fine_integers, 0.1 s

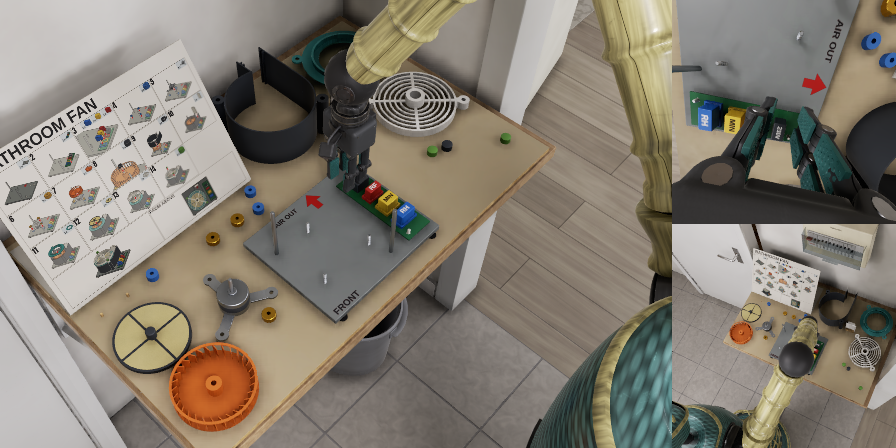R 663 -370 960, 3 0 -100, 95 -32 3, 29. Base. Camera 242 423 2008, 29 -52 -80, -87 -49 0
66348,-37050,95972,25357,18258,306,2921,0,0,0

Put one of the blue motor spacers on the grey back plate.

70742,-34106,95091,25972,17544,258,2919,-9,0,-4
